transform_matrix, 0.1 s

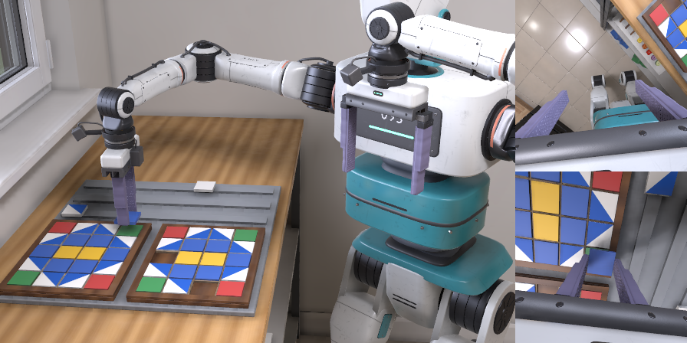R 430 -489 66, 0 -1 -100, -81 -59 0, 47. L 295 79 283, 0 0 -100, 0 -100 0, 128. Base. Camera 1230 681 787, -66 -63 -41, -68 73 -2
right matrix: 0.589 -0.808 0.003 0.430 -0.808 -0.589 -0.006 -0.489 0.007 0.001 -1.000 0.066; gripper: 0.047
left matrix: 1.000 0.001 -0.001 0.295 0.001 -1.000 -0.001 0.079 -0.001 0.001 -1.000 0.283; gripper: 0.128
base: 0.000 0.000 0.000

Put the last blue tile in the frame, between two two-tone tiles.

right matrix: 0.589 -0.808 0.003 0.439 -0.808 -0.589 0.001 -0.435 0.001 -0.003 -1.000 0.066; gripper: 0.042
left matrix: 1.000 0.001 0.000 0.295 0.001 -1.000 -0.002 0.079 0.000 0.002 -1.000 0.283
